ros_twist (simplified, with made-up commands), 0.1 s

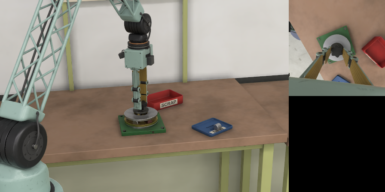R 762 17 113, 0 0 -100, 99 15 0, 52. Base. Camera -859 -988 871, 80 48 -36, 51 -86 -3

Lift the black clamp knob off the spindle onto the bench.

twist: {linear: {x: -0.001, y: 0.000, z: 0.005}, angular: {x: 0.00, y: 0.00, z: 1.55}}
gripper: {position: 0.043}
cmd_vel: {linear: {x: 0.000, y: 0.000}, angular: {z: 0.00}}
